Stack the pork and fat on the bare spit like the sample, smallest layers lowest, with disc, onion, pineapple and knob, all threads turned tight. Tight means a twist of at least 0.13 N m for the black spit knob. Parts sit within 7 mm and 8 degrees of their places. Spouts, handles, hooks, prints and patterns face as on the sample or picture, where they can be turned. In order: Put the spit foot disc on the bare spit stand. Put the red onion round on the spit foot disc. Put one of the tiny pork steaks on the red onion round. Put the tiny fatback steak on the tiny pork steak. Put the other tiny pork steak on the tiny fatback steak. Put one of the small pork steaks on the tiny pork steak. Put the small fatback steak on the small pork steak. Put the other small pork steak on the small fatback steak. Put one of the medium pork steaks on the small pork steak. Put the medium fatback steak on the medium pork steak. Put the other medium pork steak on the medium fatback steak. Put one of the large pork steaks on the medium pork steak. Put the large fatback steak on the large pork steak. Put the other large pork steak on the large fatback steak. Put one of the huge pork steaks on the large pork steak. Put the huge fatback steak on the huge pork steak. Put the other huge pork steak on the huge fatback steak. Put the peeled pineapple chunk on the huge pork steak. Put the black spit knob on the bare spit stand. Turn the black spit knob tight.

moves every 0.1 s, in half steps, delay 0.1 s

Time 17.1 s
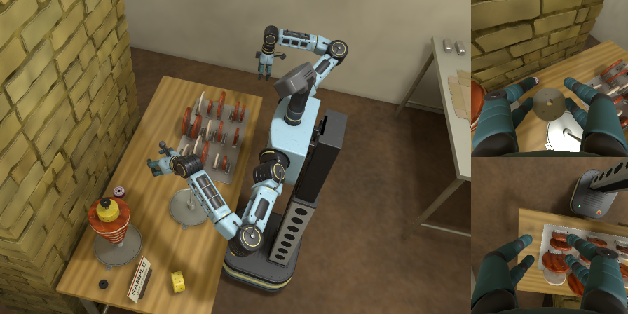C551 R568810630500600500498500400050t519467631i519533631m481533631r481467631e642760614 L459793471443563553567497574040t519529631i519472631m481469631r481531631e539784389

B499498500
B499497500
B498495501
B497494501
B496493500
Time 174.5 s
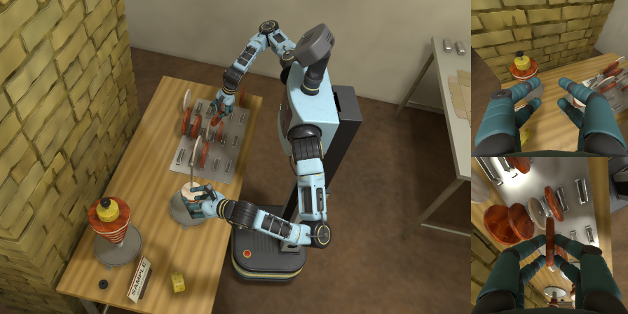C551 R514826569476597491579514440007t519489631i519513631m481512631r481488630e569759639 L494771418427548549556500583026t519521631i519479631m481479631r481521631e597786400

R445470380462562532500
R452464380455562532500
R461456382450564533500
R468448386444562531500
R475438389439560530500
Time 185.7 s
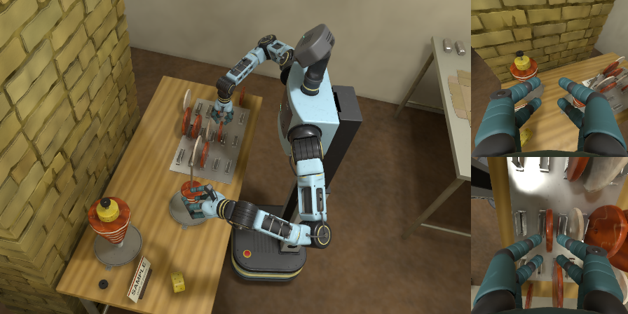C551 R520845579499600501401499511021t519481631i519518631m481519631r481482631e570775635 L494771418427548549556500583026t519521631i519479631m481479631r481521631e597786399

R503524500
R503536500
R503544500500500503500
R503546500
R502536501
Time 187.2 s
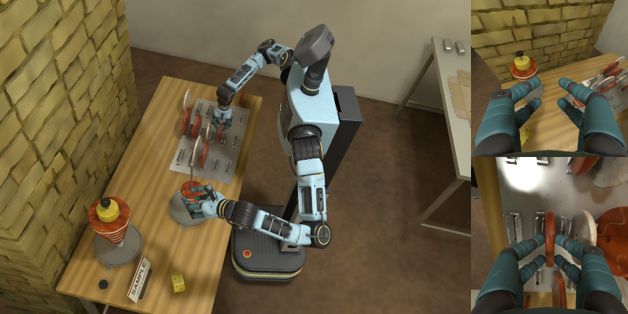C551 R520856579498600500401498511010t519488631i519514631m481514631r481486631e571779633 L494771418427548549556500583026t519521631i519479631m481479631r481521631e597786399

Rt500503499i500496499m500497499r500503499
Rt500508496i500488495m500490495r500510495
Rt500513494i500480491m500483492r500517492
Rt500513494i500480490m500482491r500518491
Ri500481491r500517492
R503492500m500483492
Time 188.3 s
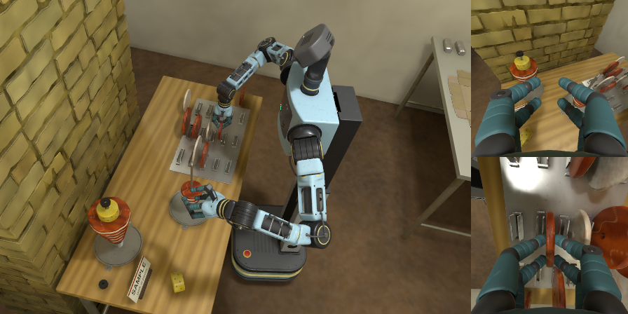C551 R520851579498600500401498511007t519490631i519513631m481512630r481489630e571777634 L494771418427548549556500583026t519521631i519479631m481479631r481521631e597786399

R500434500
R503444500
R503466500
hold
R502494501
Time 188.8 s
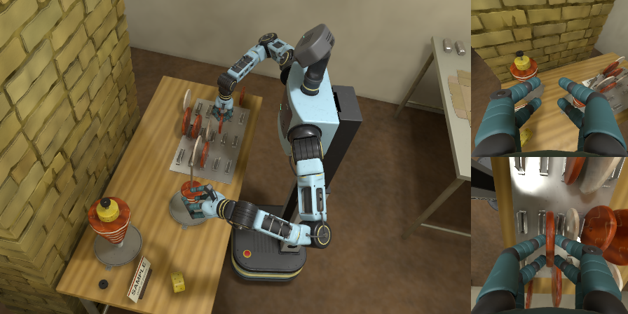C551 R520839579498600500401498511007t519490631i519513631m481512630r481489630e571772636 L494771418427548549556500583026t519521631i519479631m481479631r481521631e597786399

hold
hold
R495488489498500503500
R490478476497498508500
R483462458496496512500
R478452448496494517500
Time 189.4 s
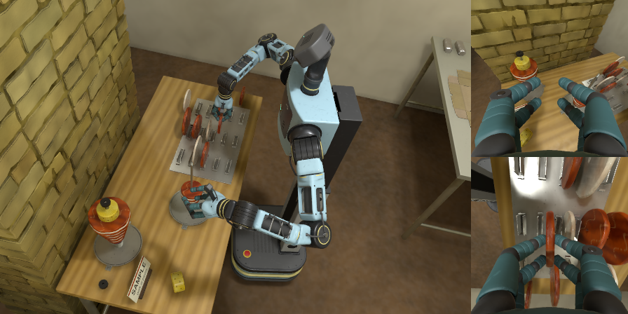C551 R518837577495600499401495510007t519490631i519513631m481512630r481489630e570773636 L494771418427548549556500583026t519521631i519479631m481479631r481521631e597786399

R473442434492494521500
R470436425493492524500
R466428417490492527500
R464424409491490530500
R465420404490490535500e440526453
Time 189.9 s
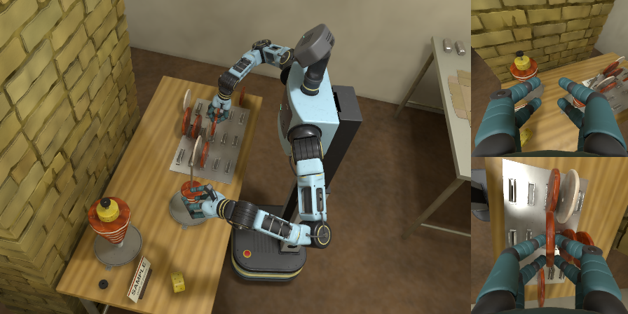C551 R511824561479598494402480506007t519490631i519513631m481512630r481489630e563778631 L494771418427548549556500583026t519521631i519479631m481479631r481521631e597786399

R466418400489490539500
R470418398490488542500
R471418396490488542500
R475418394490488545500
R477420393491488547500
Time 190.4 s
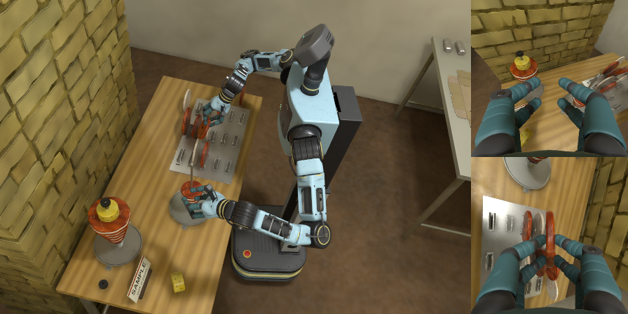C551 R502805536451585484413450500007t519490631i519513631m481512630r481489630e547785615 L494771418427548549556500583026t519521631i519479631m481479631r481521631e597786400

R484424395491490547500
R487430398491490547500
R491436398493490549500e451496424
R494444401493490549500
R498452403494490550500
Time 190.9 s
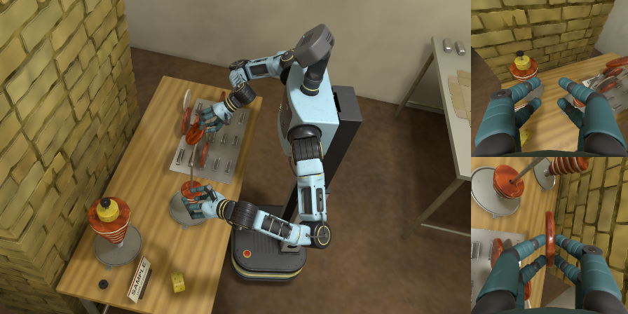C551 R498790513426562475436423497007t519490631i519513631m481512630r481489630e535786597 L494771417427548549556500583026t519521631i519479631m481479631r481521631e598786400

R503464406495492548500
R506476409495492548500
R508488413495492548500e483498437
R512500418495494548500e490500441
R512510425495494548500e495502445
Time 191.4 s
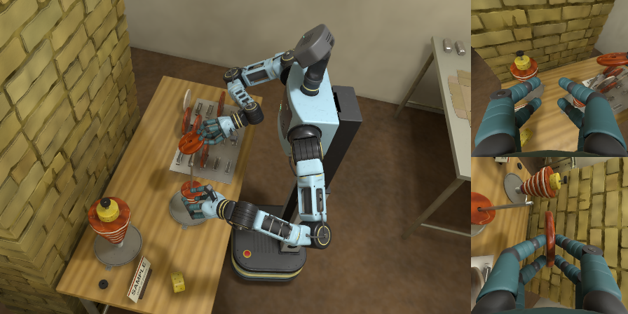C551 R498784495411535470464407497007t519490630i519513631m481512630r481489630e531786584 L494771417427548549556500583026t519521631i519479631m481479631r481521631e598786400

R514520432495496548500e501508447
R514528439498496548500
R514534449499496543500
R512534462499498536500
R509528480498498523500
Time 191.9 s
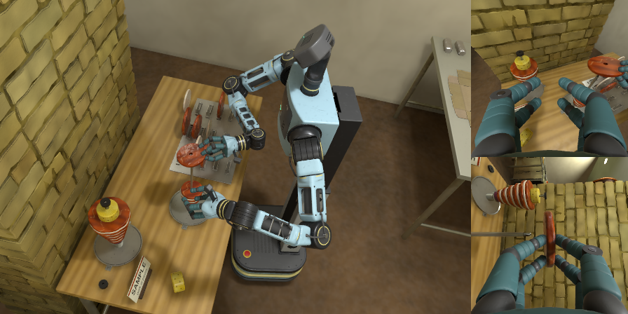C551 R500789480405503468497400499007t519490630i519513631m481512630r481489630e531787573 L494771417427548549556500583026t519521631i519479631m481479631r481521631e597786399

R507520493t500511496i500480491
R504510501
hold
hold
hold
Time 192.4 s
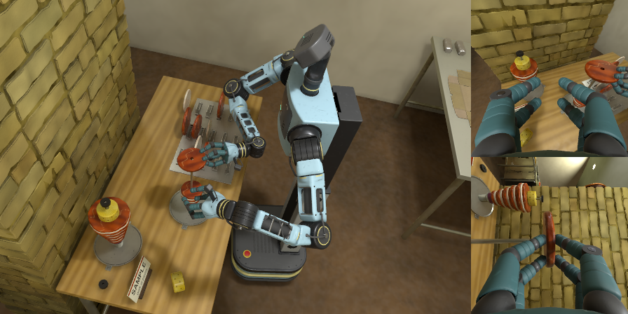C551 R501792478406496467504400499007t519490631i519513631m481512630r481489630e532789570 L494771417427548549556500583026t519521631i519479631m481479631r481521631e597786399

hold
hold
R504498505
hold
hold
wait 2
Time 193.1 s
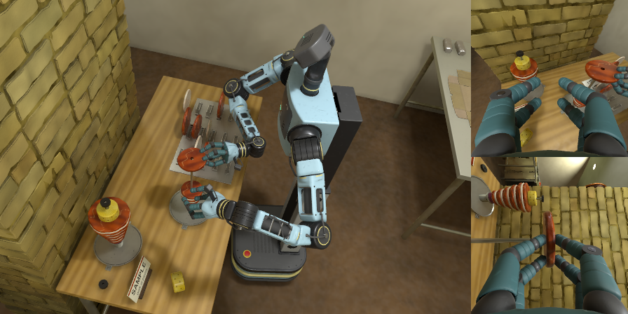C551 R501792478406496467504400499007t519490631i519513631m481512630r481489630e532789570 L494771417427548549556500583026t519521631i519479631m481479631r481521631e597786399

R502498504498500506500
R502502504496500509500
R502506504495500514500
R502512504495500514500
R502516504
R502522504498500506500e502502497
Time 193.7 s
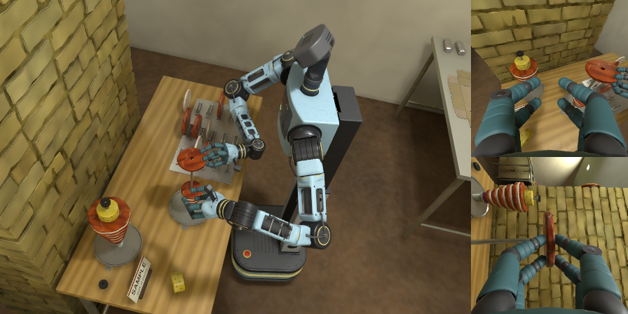C551 R501793479406490467510401502007t519490631i519513631m481512630r481489630e533789570 L494771417427548549556500583026t519521631i519479631m481479631r481521631e597786399

R502532504e505506496
R503542502e507510493
R503562502e516518492
R503578502e520522489
R503596502e528528485
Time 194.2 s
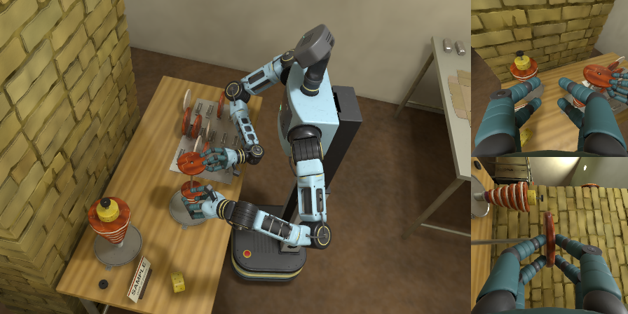C551 R501801479406487467513401502007t519490631i519513631m481512630r481489630e534791569 L494771417427548549556500583026t519521631i519479631m481479631r481521631e597786399

R503608502500500497500e533532482
R503614502501500491500e533532482
R505612503506500485500e532528483
R503598502508500479500e524522490
R502580504509500474500e518514496
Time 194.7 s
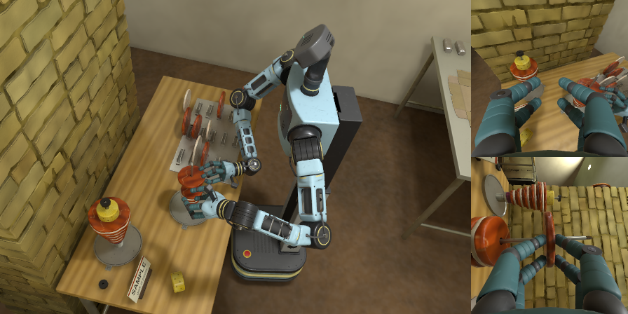C551 R501824479406491467509400501007t519490631i519513631m481512630r481489630e541798566 L494771417427548549556500583026t519521631i519479631m481479631r481521631e597786399

R500556503506500477500
R503536502506500482500t500508497i500484493m500486494r500512495
R503518502t500503499i500495498m500495498r500504498
R503506502t500499500i500501500m500501500r500499500
Rt500497500i500503500m500503500r500497500
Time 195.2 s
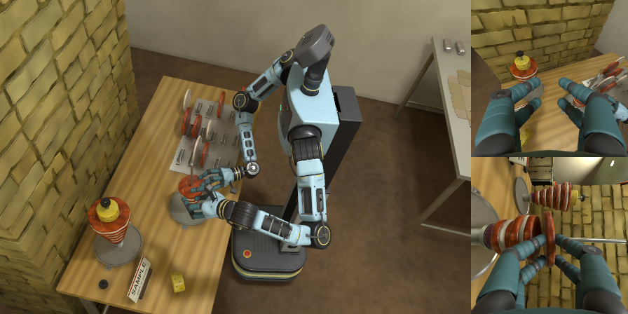C551 R501837479406507468494400496007t519490631i519513631m481513631r481489630e544800565 L494771417427548549556500583026t519521631i519479631m481479631r481521631e597786400

Rt500495500i500504500m500505500r500496500
hold
Rm500501500r500498500
Rt500498500r500498500
Rt500498500
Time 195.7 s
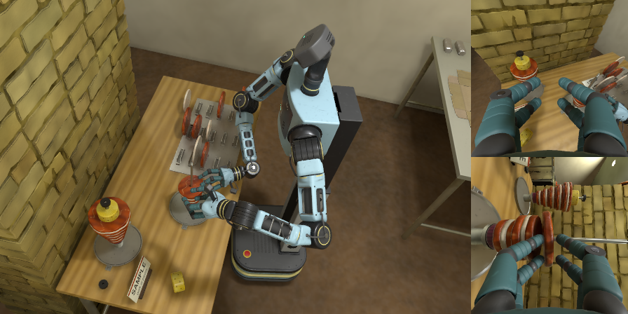C551 R501837479406507467494400496016t519485631i519518631m481517631r481484630e544800565 L494771417427548549556500583026t519521631i519479631m481479631r481521631e597786400

hold
hold
Rr500499500
hold
hold
R505500503t500498501
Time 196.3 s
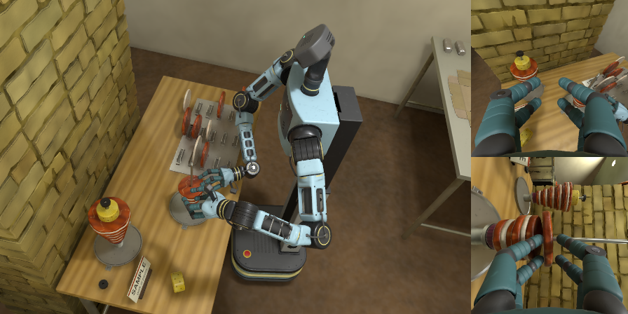C551 R501838479406507467494400496018t519484630i519518631m481517631r481483630e544800565 L494771417427548549556500583026t519521631i519479631m481479631r481521631e597786399

R513498506
R529498511
R546494518
R553488525501500496500t500501500
R546476535503502490500t500502499r500502499
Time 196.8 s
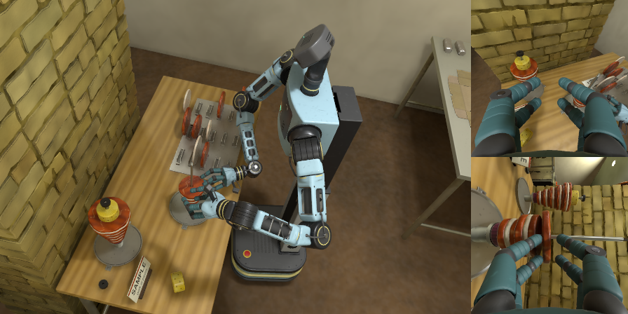C551 R505837480406507467494400496020t519482632i519518631m481517631r481481630e545801567 L493771417427548549556500583026t519521631i519479631m481479631r481521631e597786399

R529462542504504481500t500501499r500503500e484490543
R513452551504508473500i500499500r500499501e479482551
R500446559506510467500r500500501e477478557
R494442567507512463500r500500501e479476564
R491440575506512460500t500501500e481476568
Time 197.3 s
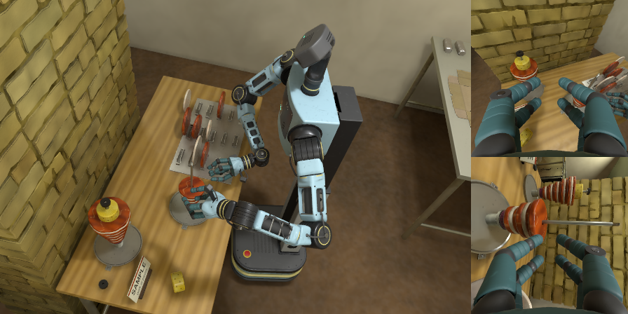C551 R511830489407523471478403494018t519483631i519518631m481517631r481482631e542799577 L494771417427548549556500583026t519521631i519479631m481479631r481521631e597786400

R490440584507514459500e486472568
R490444591508514457500e492472570
R488450600508516457500e495468573
R488460604510516455500
R489470610510516455500
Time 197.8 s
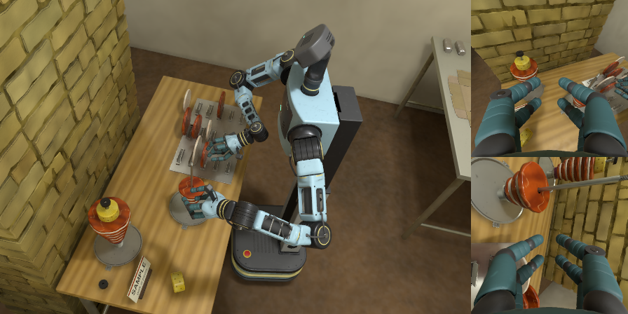C551 R509819507417552481448415492017t519484631i519517631m481517631r481483631e539793593 L494771417427548549556500583026t519521631i519479631m481479631r481521631e597786400

R488482614510518455500
R488494617510518455500e521464578
R490506618511518456500e524462576
R490518618511518456500e528460574
R491532616511520456500e533464568
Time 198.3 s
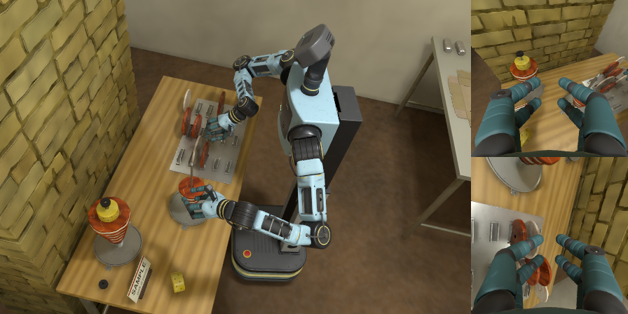C551 R506817534440580496420440495017t519484631i519517631m481517631r481483631e544784613 L494771418427548549556500583026t519521631i519479631m481479631r481521631e597786400

R491542613511520456500
R493550607513520458500
R492558602513520458500
R493564593513520458500
R493568586514520459500
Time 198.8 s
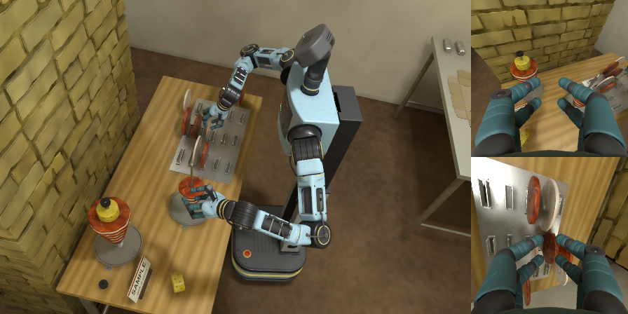C551 R505828557469594511405468503017t519484631i519517631m481517631r481483631e551779623 L494771418427548549556500583026t519521631i519479631m481479631r481521631e597786400

R496568575513518460500
R497564567514516463500
R499556553513514468500
R500548542511512474500
R500534527507508483500
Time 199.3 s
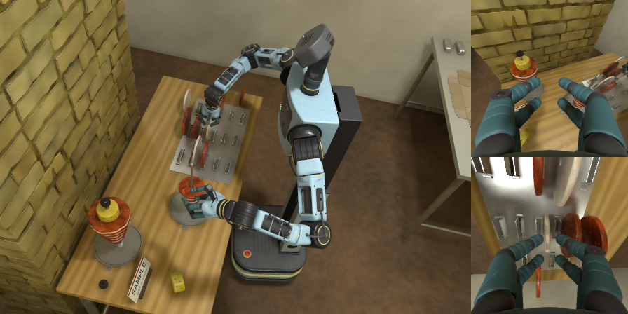C551 R504841572496598521401493513017t519484631i519517631m481517631r481483631e551780622 L494771418427548549556500583026t519521631i519479631m481479631r481521631e597786400

hold
hold
hold
hold
R502500501500500500500
R502502501
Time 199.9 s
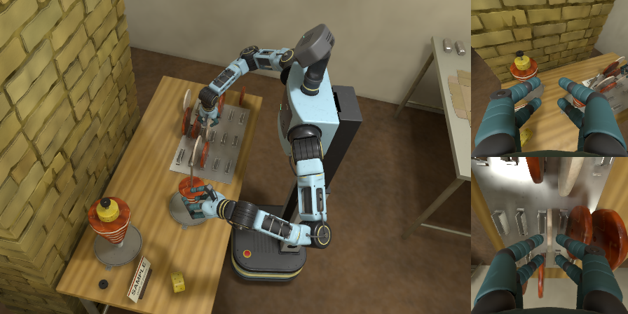C551 R504845575504597525401500516017t519484631i519517631m481517631r481483631e550782620 L494771418427548549556500583026t519521631i519479631m481479631r481521631e597786400

R502506501
R502514501
R504526505
R503536510
R504542512
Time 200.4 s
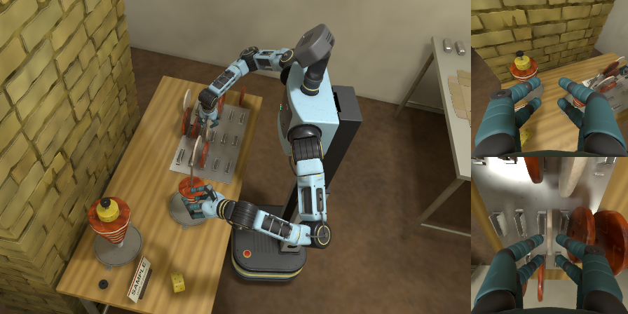C551 R504848575505597525401501516017t519484631i519517631m481517631r481483631e550782620 L494771418427548549556500583026t519521631i519479631m481479631r481521631e597786400

R504544512
R503536510
R503524507
hold
hold
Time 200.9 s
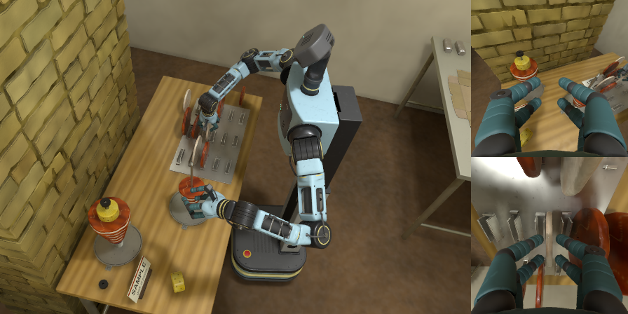C551 R504856577505597525401501516017t519484631i519517631m481517631r481483631e551784619 L494771418427548549556500583026t519521631i519479631m481479631r481521631e597786400

hold
Rt500504501i500494500m500496501r500506500
hold
Rt500505500i500494500m500495500r500506500
Rt500506500i500494500m500494500r500506500
Rt500506500i500499500m500494500r500506500
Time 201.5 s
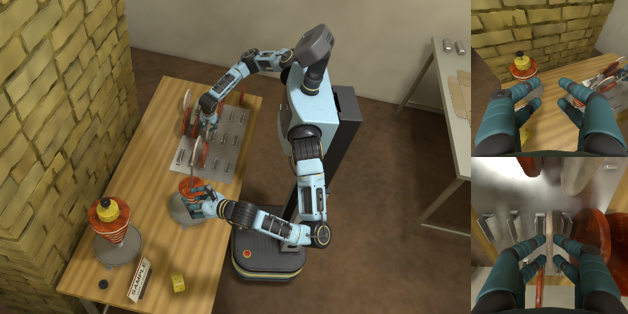C551 R504856577504597525401500516007t519488631i519512632m481512631r481488632e551785619 L494771418427548549556500583026t519521631i519479631m481479631r481521631e597786400

Rt500503499i500495498m500496498r500505498
Rt500507496i500487494m500488494r500512494
Rt500511494i500479489m500481490r500518490
Rt500512494i500478489m500480490r500519490
R502492501i500480490
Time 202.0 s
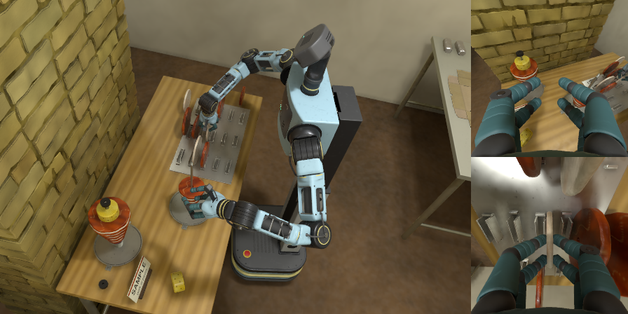C551 R504856577504597525401500516003t519491631i519510631m481511631r481491631e551785619 L494771418427548549556500583026t519521631i519479631m481479631r481521631e597786400

R503484502
R502470501e494484508
R502456501
R502440501
R503432500
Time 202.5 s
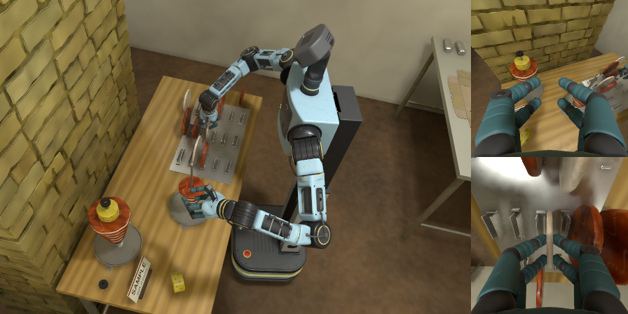C551 R504851577504597524401500516003t519491631i519510631m481511631r481491631e551783621 L494771418427548549556500583026t519521631i519479631m481479631r481521631e597786400

R502434501
R502448501
R502466501
R502484501
hold
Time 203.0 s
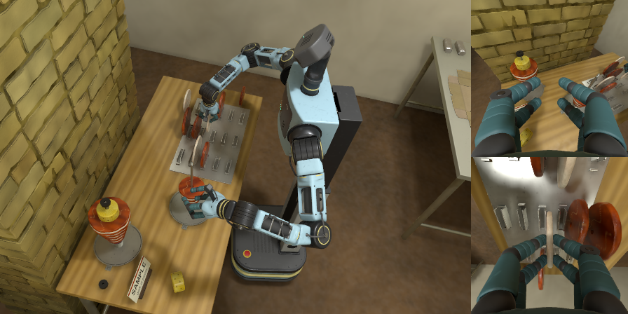C551 R504840577504597524401500516003t519491631i519510631m481511631r481491631e550779623 L494771418427548549556500583026t519521631i519479631m481479631r481521631e597786400

hold
hold
hold
R503500500
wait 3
R503482490498498506500
R501464478495494514500
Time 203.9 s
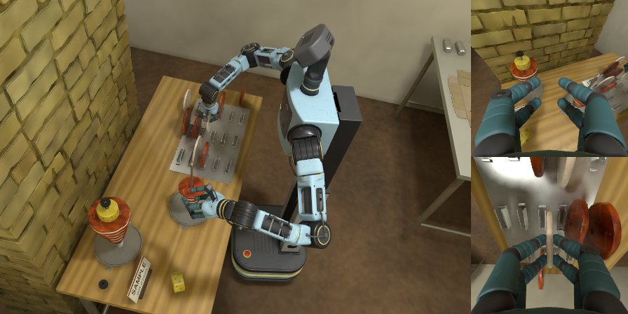C551 R504840577504597524401500516003t519491631i519510631m481511631r481491631e550779623 L494771418427548549556500583026t519521631i519479631m481479631r481521631e597786400

R499442463494492523500
R500428451490490527500
R501416440490486532500
R501408430489484536500
R498404420487484540500
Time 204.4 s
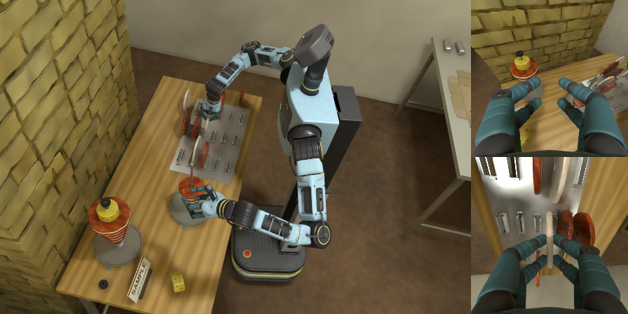C551 R504828569488597519402485510003t519491631i519510631m481511631r481491631e550777624 L494771418427548549556500583026t519521631i519479631m481479631r481521631e597786400

R498402413486484541500
R499402408487484542500e458494466
R499404404487482542500e451494455
R500410400489482544500e444496443
R500418397489484544500e444500433
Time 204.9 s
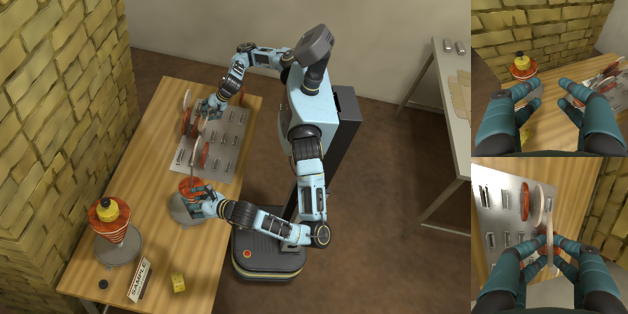C551 R502807550457590507410457501003t519491631i519510631m481511631r481491631e543776618 L494771418427548549556500583026t519521631i519479631m481479631r481521631e597786400

R499426394489484544500e444498423
R500434392489484544500e448496421
R502442394489484544500e453494420
R502450394489484544500e459494419
R502460396490484545500e467496422
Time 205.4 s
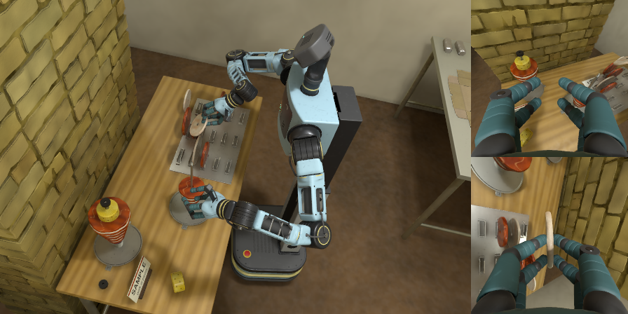C551 R501791526431572494428430496003t519491631i519510631m481511631r481491631e531775602 L494771417427548549556500583026t519521631i519479631m481479631r481521631e597786400

R504470397490484545500e471490423
R504478400489484546500
R505488403489484546500
R505498410489486546500
R504506415490486545500
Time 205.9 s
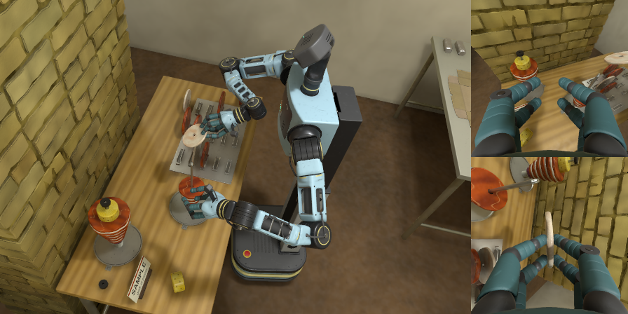C551 R500784503412544481456411495003t519491631i519510631m481511631r481491631e525774585 L494771417427548549556500583026t519521631i519479631m481479631r481521631e597786400

R506514423490486545500e498502444
R505520430492488543500e500504448
R504526439494488540500e502504452
R503530448495490535500e504508456
R503530461496492529500
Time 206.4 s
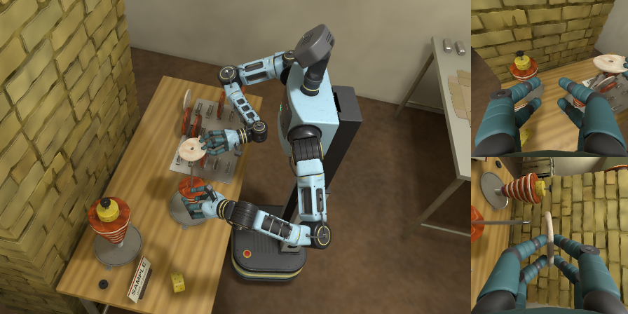C551 R501786485405513471487401499003t519491631i519510631m481511631r481491631e524775572 L494771417427548549556500583026t519521631i519479631m481479631r481521631e597786400

R504528471497494522500
R504524483498496513500
R502518494
R502510501
hold
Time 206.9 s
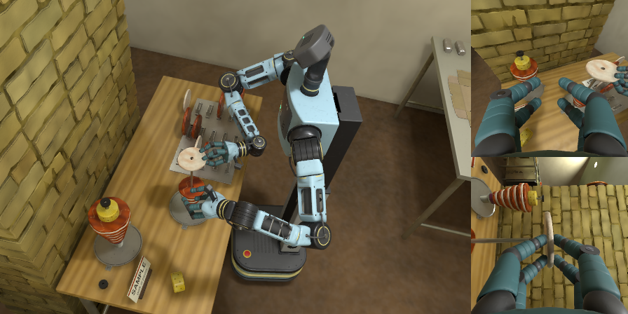C551 R501792478406497467502400501003t519491631i519511631m481511631r481491631e526777566 L494771417427548549556500583026t519521631i519479631m481479631r481521631e597786399

hold
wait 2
Rt500510495m500480489
hold
R502498504499500502500
hold
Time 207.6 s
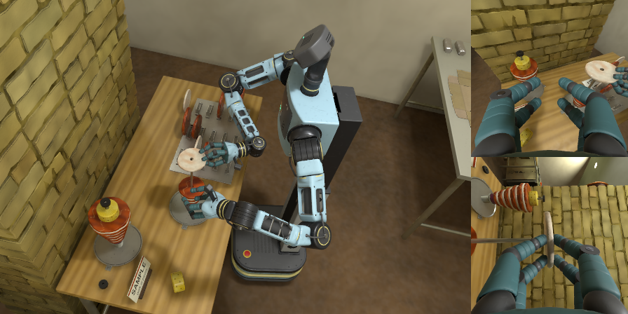C551 R501793479406498467502400501003t519491630i519510631m481511631r481491631e526777566 L494771417427548549556500583026t519521631i519479631m481479631r481521631e597786399

hold
R503496502
hold
hold
R503500502497500505500
R503504502496500509500
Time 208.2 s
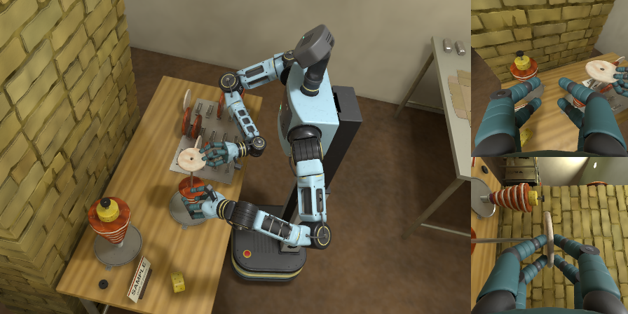C551 R501792479406497467503400501003t519491630i519510631m481511631r481491631e526777566 L494771417427548549556500583026t519521631i519479631m481479631r481521631e597786399

R503510502495500514500
R505514503495500514500
R505520503
R503526502497500505500
R503540502e509512491
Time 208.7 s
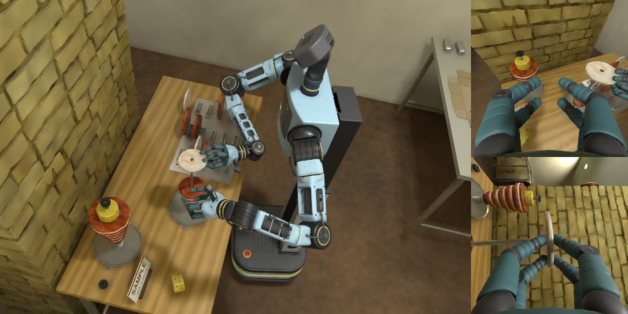C551 R501795479406489467510401504003t519491630i519510631m481511631r481491631e527779565 L494771417427548549556500583026t519521631i519479631m481479631r481521631e597786399

R503556502
R502576504
R502596504501500498500
R502610504503500492500e530542485
R503616502506500485500e530538485
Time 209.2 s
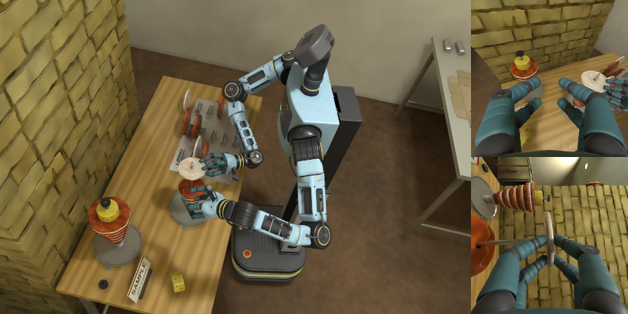C551 R501811479406489467510401504003t519491630i519510631m481511631r481491631e530785563 L494771417427548549556500583026t519521631i519479631m481479631r481521631e597786399

R503604502509500474500e523530492
R503590502510500468500e516522502
R502564501511498471500
R502542501508498479500t500507497i500484492m500484492r500514493
R500520503505500486500t500502499i500495498m500494498r500505498
